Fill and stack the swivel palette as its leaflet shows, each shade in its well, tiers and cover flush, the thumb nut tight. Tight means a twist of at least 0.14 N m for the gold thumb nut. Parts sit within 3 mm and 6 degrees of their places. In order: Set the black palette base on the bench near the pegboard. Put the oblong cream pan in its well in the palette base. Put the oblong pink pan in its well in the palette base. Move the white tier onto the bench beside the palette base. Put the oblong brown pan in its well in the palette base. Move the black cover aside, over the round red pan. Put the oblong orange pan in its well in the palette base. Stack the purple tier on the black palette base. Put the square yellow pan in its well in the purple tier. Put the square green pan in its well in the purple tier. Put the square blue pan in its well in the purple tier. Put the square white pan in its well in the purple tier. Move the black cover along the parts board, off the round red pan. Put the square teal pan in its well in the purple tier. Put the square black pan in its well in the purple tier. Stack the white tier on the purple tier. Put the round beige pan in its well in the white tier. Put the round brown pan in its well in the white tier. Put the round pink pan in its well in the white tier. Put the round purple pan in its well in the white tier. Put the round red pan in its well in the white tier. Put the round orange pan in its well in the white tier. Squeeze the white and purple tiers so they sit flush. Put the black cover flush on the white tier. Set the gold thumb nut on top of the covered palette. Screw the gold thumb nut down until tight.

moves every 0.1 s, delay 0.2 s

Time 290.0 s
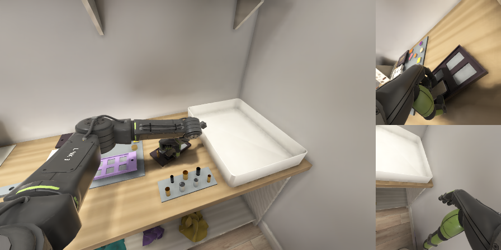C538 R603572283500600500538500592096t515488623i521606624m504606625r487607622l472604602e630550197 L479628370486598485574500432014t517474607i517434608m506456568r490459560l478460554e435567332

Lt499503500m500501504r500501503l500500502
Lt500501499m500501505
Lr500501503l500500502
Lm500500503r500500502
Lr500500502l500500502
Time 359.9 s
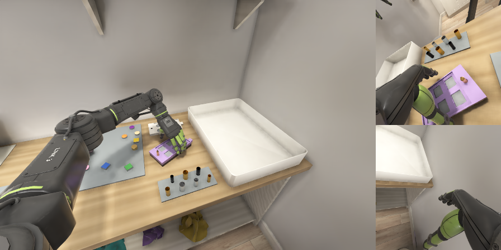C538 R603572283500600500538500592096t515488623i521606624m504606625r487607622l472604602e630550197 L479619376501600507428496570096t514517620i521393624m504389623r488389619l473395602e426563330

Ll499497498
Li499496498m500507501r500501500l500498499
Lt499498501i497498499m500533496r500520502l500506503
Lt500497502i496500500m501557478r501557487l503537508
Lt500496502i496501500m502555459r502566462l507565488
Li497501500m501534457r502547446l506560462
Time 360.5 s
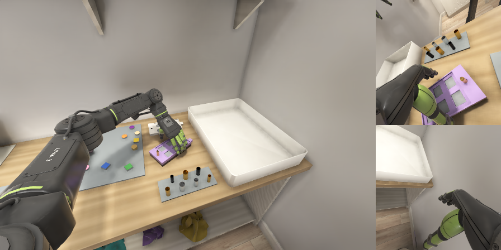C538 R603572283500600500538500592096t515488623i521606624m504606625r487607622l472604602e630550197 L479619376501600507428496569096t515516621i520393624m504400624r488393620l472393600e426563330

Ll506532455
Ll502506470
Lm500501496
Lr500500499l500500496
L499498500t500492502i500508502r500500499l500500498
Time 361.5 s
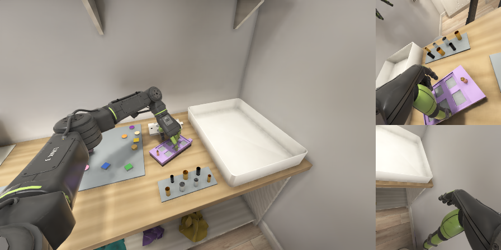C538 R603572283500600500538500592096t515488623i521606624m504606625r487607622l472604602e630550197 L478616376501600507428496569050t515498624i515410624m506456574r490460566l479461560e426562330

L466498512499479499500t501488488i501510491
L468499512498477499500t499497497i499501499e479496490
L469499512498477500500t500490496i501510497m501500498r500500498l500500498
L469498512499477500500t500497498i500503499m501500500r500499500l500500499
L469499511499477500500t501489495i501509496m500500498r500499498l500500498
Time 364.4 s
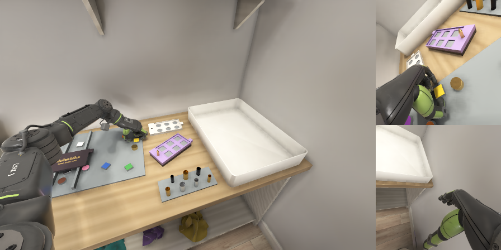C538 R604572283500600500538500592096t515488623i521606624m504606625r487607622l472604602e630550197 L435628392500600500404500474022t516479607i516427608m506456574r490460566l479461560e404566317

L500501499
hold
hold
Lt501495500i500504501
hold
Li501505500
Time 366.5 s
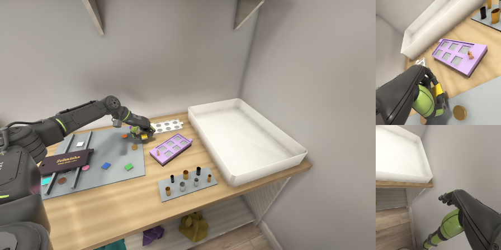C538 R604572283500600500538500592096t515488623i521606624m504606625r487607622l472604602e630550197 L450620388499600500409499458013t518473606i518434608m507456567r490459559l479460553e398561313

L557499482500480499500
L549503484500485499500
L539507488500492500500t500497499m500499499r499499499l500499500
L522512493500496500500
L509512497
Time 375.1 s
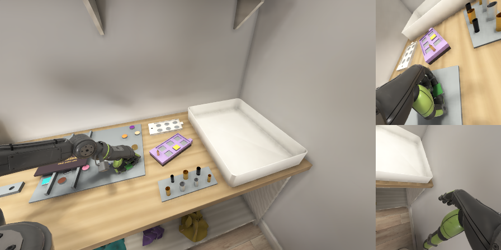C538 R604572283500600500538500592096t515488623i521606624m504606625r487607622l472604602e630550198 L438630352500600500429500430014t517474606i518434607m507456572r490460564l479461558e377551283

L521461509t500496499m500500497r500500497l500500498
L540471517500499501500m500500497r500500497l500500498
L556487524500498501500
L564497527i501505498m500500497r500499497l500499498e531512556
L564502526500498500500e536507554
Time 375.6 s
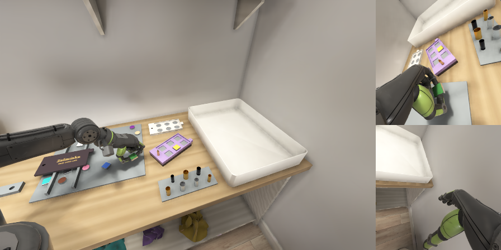C538 R604572283500600500538500592096t515488623i521606624m504606625r487607622l472604602e631550198 L447616357500600500429500429013t517473606i518434608m507456568r490460560l479460554e379552287

L554510522m500500497l500499498e537509545
L540521515500499500500e530511532
L521524507m500499498r500499499l500499499
L506521501
L499512499
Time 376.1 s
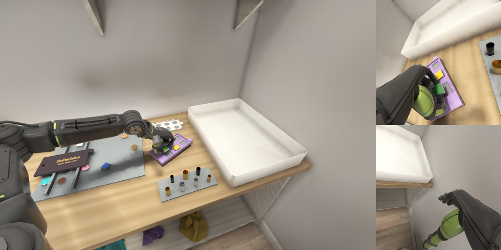C538 R603572283500600500538500592096t515488623i521606624m504606625r487607622l472604602e630550197 L476620368499600499431499427013t517473607i518434608m507456564r490459557l478459552e396558312

Lr500499499
hold
hold
L499500499
hold
L498501498
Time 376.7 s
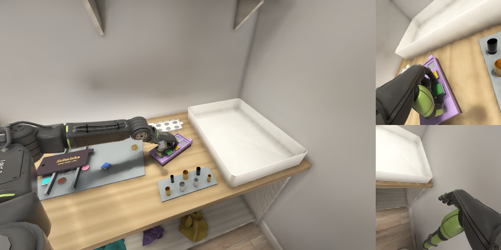C538 R604572283500600500538500592096t515488623i521606624m504606625r487607622l472604602e630550197 L478626369500600499431499427013t517473606i518434608m507455563r490458556l478458551e398560314

L497501498
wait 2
L499501499
hold
L499500499501501500500
L498499499501502500500
L498499499501502500500
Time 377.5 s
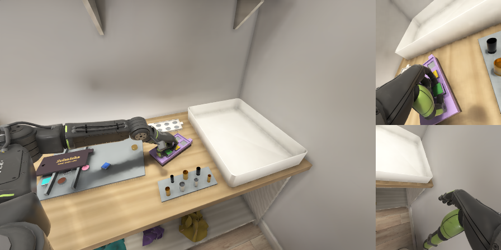C538 R604572283500600500538500592096t515488623i521606624m504606625r487607622l472604602e630550197 L477626369500600499432499427013t517472606i518434608m507455563r490458556l478458551e398560313

L499499499
hold
hold
L501498500500500499500
hold
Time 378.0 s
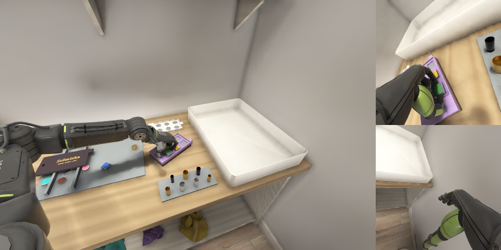C538 R604572283500600500538500592096t515488623i521606624m504606625r487607622l472604602e630550197 L477626369499600500430500429013t517473606i518434608m507455563r490458556l478458551e397560313

L501498500
hold
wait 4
L501498500
hold
hold
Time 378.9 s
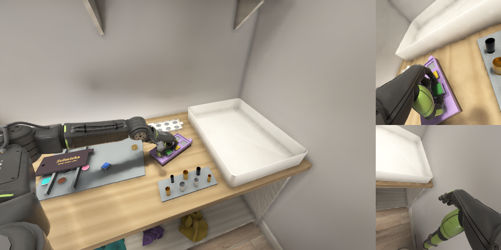C538 R604572283500600500538500592096t515488623i521606624m504606625r487607622l472604602e630550197 L478625369500600500430500429013t517473606i518434608m507455563r490458556l478458551e397560313

hold
L499499499500498500500
L499499499500497500500
L499499500500498500500
L498499500500499500500
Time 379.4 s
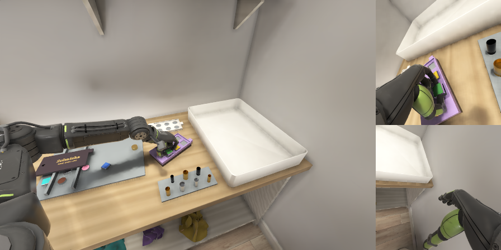C538 R604572283500600500538500592096t515488623i521606624m504606625r487607622l472604602e630550197 L478625369500600500431500427013t517473606i518434608m507455563r490458556l478458551e398560313

hold
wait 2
Lt500499500i500503499
Lt501500500i500501500
Lt500502500i500498500
Lt499505501i500495500
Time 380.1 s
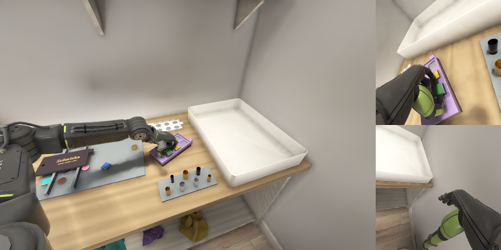C538 R604572283500600500538500592096t515488623i521606624m504606625r487607622l472604602e630550197 L477625369500600500432500426013t517473606i518434608m507455563r490458556l478458551e397560313

Lt498507501i499494500m500501503r500501502l500501501
Lt499505500i499495500m500501507r500503503l500500503
Lt500502499m500502508r500502506l500501503
Lm500501507r500501504l501502506
Lm500500505r500500503
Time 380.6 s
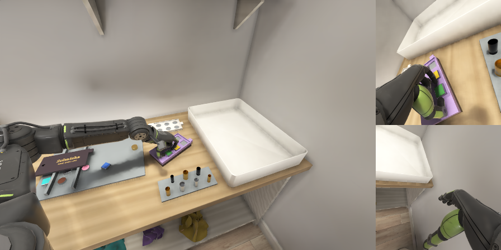C538 R604572283500600500538500592096t515488623i521606624m504606625r487607622l472604602e630550197 L477625369500600500432500426022t516479608i517428608m507456565r490459558l478459552e397560313

Lr500500502
Lr500500502l500500502
Lm500500501r500500502l500500502
Lr500500502
L500495499r500500502
L501487499
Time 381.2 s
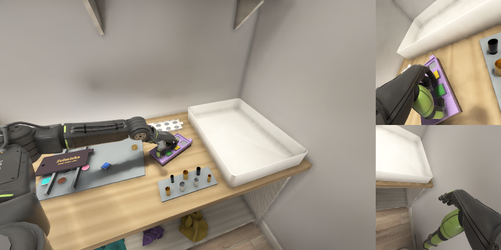C538 R604572283500600500538500592096t515488623i521606624m504606625r487607622l472604602e630550197 L477625369500600500432500426023t517479607i517427608m507457574r490460564l478461559e397560313

L494479498500499500500
L481474495500498500500
L464478491500495500500
L449488487500491500500
L440496485500488500500
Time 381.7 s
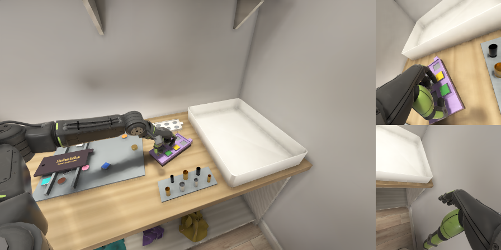C538 R604572283500600500538500592096t515488623i521606624m504606625r487607622l472604602e630550197 L474618368500600500433500426023t517479607i517427608m507457574r490460565l478461560e394557310

L438498484499487500500
L438499485499487500500
L439499485500487500500
L439500485500487500500
L439501486500487500500e488493457
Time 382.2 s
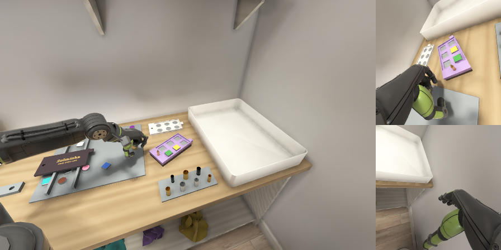C538 R604572283500600500538500592096t515488623i521606624m504606625r487607622l472604602e630550197 L444614361500600500450500413023t517479607i517427608m507457574r490460565l478461560e379552287

L447509487499489501500e492496465
L461520490500494501500
L478525494500498500500
L491522499
L499515500
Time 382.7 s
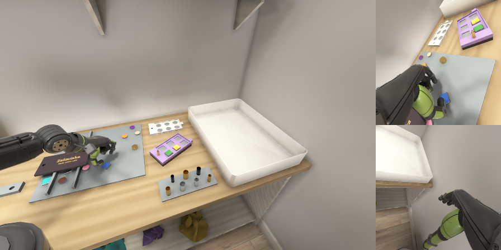C538 R604572283500600500538500592096t515488623i521606624m504606625r487607622l472604602e631550198 L415619354500600500468500405023t517479607i517427608m507457574r490460565l478461560e373548268

hold
hold
hold
hold
L501499501
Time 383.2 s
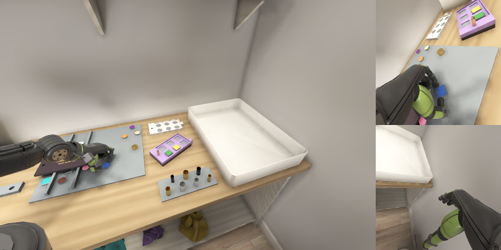C538 R604572283500600500538500592096t515488623i521606624m504606625r487607622l472604602e631550198 L413626353501600500469500405023t517479607i517427608m507457574r490460565l478461560e373548268

hold
L501499501
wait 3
L501503500
L501507500500501501500
L500509500499502501500
L500509500
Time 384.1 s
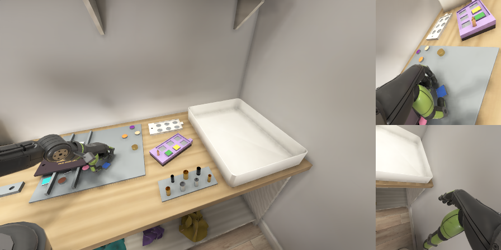C538 R604572283500600500538500592096t515488623i521606624m504606625r487607622l472604602e631550198 L413626354500600500469500405023t517479607i517427608m507457574r490460565l478461560e373548269

L500507500
L500505500
hold
hold
L500501499
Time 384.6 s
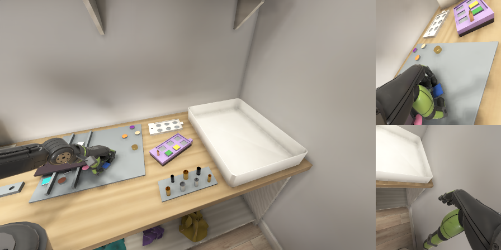C538 R604572283500600500538500592096t515488623i521606624m504606625r487607622l472604602e631550198 L413630354500600500467500406022t517479607i517427607m507457574r490460565l478461560e374548271

Li499500501
Lt500495500i500505501
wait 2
Lt500497500i500505500
Li500505501
hold
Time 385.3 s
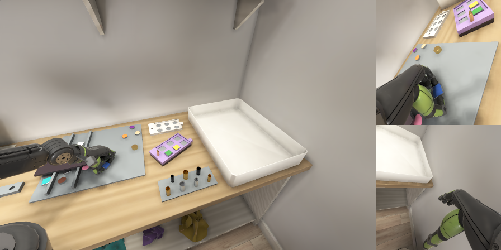C538 R604572283500600500538500592096t515488623i521606624m504606625r487607622l472604602e630550198 L413630354500600500467500406016t517475607i517432607m507457574r490460565l478461560e374548271

Lt500501499i500501500
Lt500498498i500502498m500500498r500499498l500500498
L500500499t501497498i501503498m500500497r500500497l501500497
L500492500t501495499i501504499m500500497
L503481501m500500497r500500497l501499497
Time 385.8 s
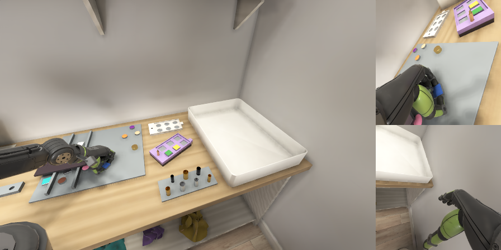C538 R604572283500600500538500592096t515488623i521606624m504606625r487607622l472604602e630550198 L413630354500600500467500406014t517475606i517435607m507457574r490460565l478461559e374548271

L513471505500501500500i501505499m500500497r500500497
L525467510500502500500t500496499m500500497l501500498
L543476517500505500500m500500497r500500497l500500498
L556489523500508500500
L562498526500511500500m500500497r499499497l500500498
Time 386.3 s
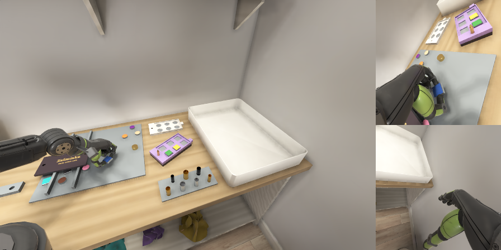C538 R604572283500600500538500592096t515488623i521606624m504606625r487607622l472604602e631550198 L418620356500600500466499406013t517473606i518434608m507457569r491460560l479460555e374548271

L563500526500511500500
L563500525500511500500i500506498m500500497l500499498
L563499525501511500500e532509551
L562499524501511500500m500499498r500499499e536504548
L562498525501511500500e540504545
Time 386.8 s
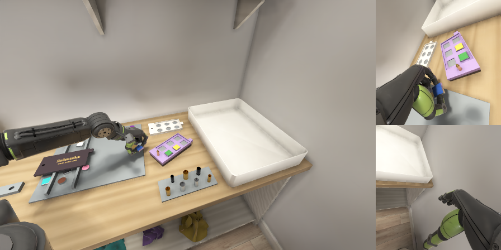C538 R604572283500600500538500592096t515488623i521606624m504606625r487607622l472604602e630550197 L450617369500600499449499414013t517473607i518434608m507457565r490459557l479460552e384555296

L562500524500511500500m500499499r500498499l500499499
L561501523500509500500
L553506520501506499500
L542513516
L523517509
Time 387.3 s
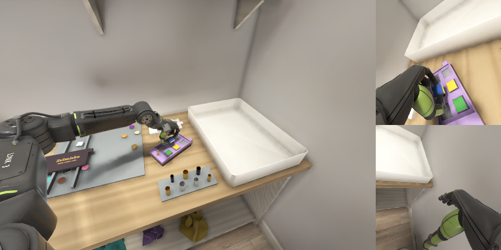C538 R604571283500600500538500592096t515488623i521606624m504606625r487607622l472604602e630550197 L483617382499600499433498425013t517473607i517434608m507455563r490457556l478459551e406557320

L507517503
L499511500
hold
L498501499
hold
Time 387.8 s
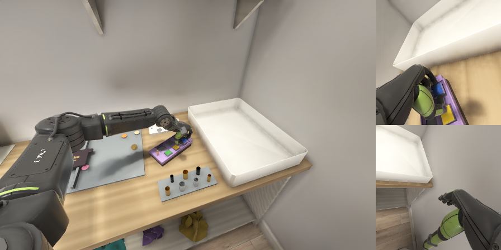C538 R603571283500600500538500592096t515488623i521606624m504606625r487607622l472604602e630550197 L495625387500600500432500427013t517473607i517434608m507455563r490457556l478458551e417562326

hold
L497501499
L496501498500499501500
hold
hold
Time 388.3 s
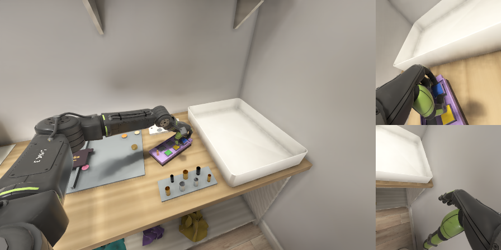C538 R604572283500600500538500592096t515488623i521606624m504606625r487607622l472604602e630550198 L495625387500600500432500427013t518473607i517434608m507455563r490457556l478458551e417562326

hold
L497499499500502500500
L497499500500503499500
hold
L499498500
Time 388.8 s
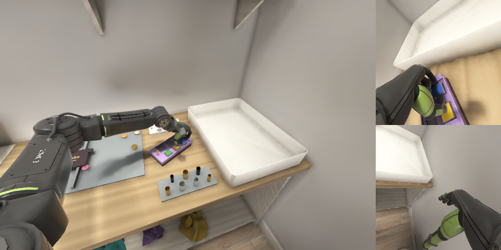C538 R604572283500600500538500592096t515488623i521606624m504606625r487607622l472604602e630550198 L493625386499600500431500428013t518473607i517434608m507455563r490457556l478458551e416562326

hold
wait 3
L499499498
hold
hold
hold
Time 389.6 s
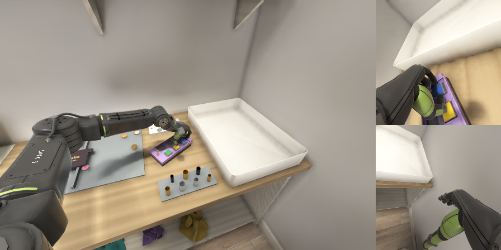C538 R603571283500600500538500592096t515488623i521606624m504606625r487607622l472604602e630550197 L493625386500600500430500428013t518473607i517434608m507455563r490457556l478458551e416562325

L501498499499499501500
L503498500t499497499i501506497
L503498500
hold
hold
Lt500498499i501505498
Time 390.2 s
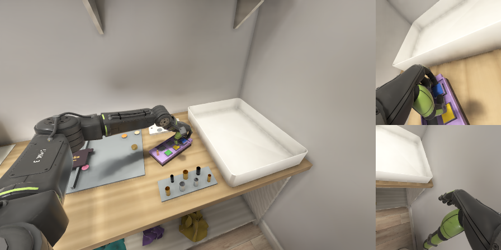C538 R603571283500600500538500592096t515488623i521606624m504606625r487607622l472604602e630550197 L494625386499600499431499428013t517473607i517435608m507455563r490457556l478458551e417562326

Lt500499499i500502499
Lt500501500i500499500
Lt500504501i500497500
Lt499506500i499495500
Lt499507501i499493500m500501505r500502504l500501504
Lt500503499i499493500m500502507r500501504l500501503
Li499495499m500501509r500502507l501502506
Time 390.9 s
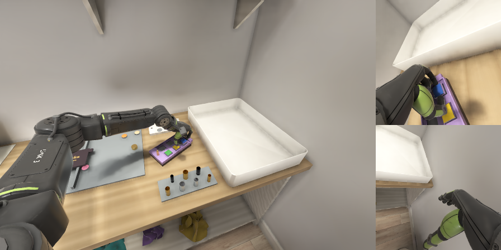C538 R603571283500600500538500592096t515488623i521606624m504606625r487607622l472604602e630550197 L494625386499600499431499428018t517477607i517432608m507455563r490457556l478458551e417562326

Lt500499499l500500503
Li500498500m500499505r500500504l500500503
Lt500499500i500501501r500500502l500500502
Li500502501r500500502
Li500503501
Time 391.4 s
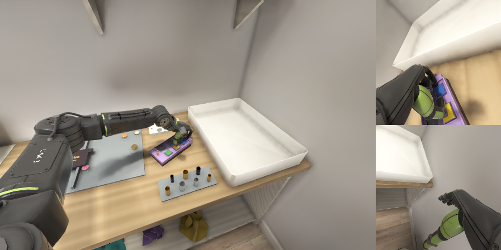C538 R604571283500600500538500592096t515488623i521606624m504606625r487607622l472604602e630550197 L494625386499600499431499428024t517480607i516425607m507457572r490460563l478460557e417562326

Li500502500r500500502l501500501
hold
Li500501500
L499500499l500501501
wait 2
L496492499i500499500
L490485499
L473484499
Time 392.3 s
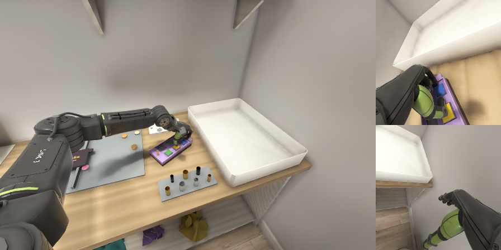C538 R603571283500600500538500592096t515488623i521606624m504606625r487607622l472604602e630550197 L494625386499600499431499428022t517479607i517428608m507456574r490459566l478461560e417562326

L455490499500499500500e470493483
L440494499500493500500e463493476
L434497499500488499500e462491473
L431500498500484500500
L431499498500482500500
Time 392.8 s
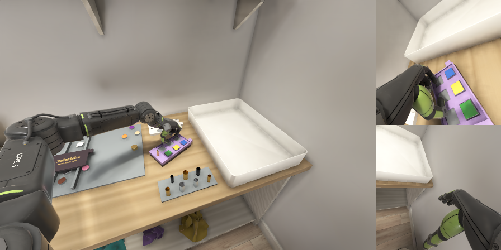C538 R603572283500600500538500592096t515488623i521606624m504606625r487607622l472604602e630550197 L476620386499600500434499425022t517479607i517427608m507456574r490459566l478461560e404559319

L432498499500481500500
L432499499500481500500
L431499499500481500500
L431499499500482501500
L432499498500481501500
